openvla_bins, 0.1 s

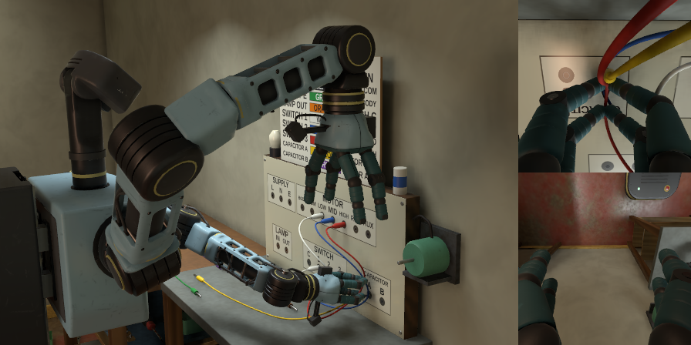R 123 44 985, 3 98 20, -46 -17 87, 112, tips 19 -66 131, 19 66 131, -19 66 131, -19 -66 131. L 238 274 1606, 87 9 48, -46 -17 87, 0, tips 18 10 130, 19 -6 130, -19 -6 131, -19 7 131. Base. Camera 691, -3 -98 -20

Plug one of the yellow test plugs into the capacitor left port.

128 128 128 128 128 128 255 128 128 128 128 128 128 128 128 128 128 128 128 128 128 128 128 128 128 48 128 130 128 128 124 129 128 125 128 128 131 128 128 128 128
